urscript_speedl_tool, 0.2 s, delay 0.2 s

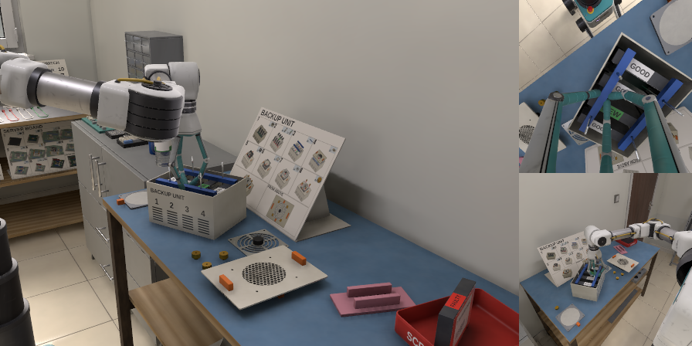R -196 516 1306, -2 100 -4, 49 5 87, 12, tips 0 -17 199, 7 8 197, -7 8 197. Base. Camera 1463, 0 35 94, 100 -1 0

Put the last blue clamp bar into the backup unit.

speedl(in_tool([0.000, 0.000, 0.000, 0.00, 0.00, 0.00]), a=5)
rq_move(234)
set_thumb([0.000, -0.057, 0.014])
set_index([0.057, 0.033, 0.018])
set_middle([-0.058, 0.033, 0.018])
set_base([0.000, 0.000, 0.00])
